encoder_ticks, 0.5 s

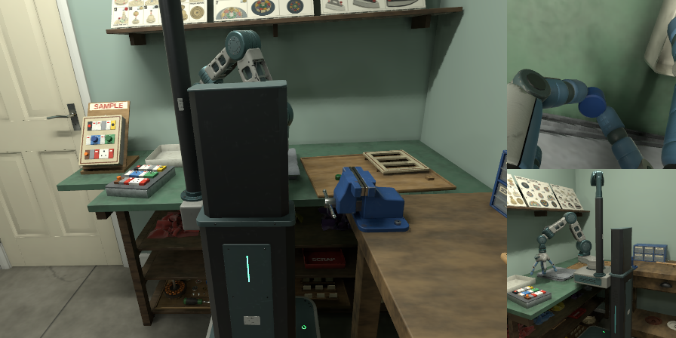R joints 22 -76 18 114 0 49 86, 420 222 101, 0 -1 -100, 85 -53 0, 20, tips 0 -18 156, 98 0 156, 0 20 157, -97 0 156. Torso joints 579. Base. Camera -894 -99 539, 92 10 -37, 8 -100 -6
2299,1179,2257,3340,2053,2601,3025,20,0,-18,156,98,0,156,0,20,157,-97,0,156,579,0,0,2048

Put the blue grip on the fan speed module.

2097,1219,2360,3180,2052,2657,3071,5,0,2,144,98,0,155,0,-15,132,-97,0,156,579,0,0,2048
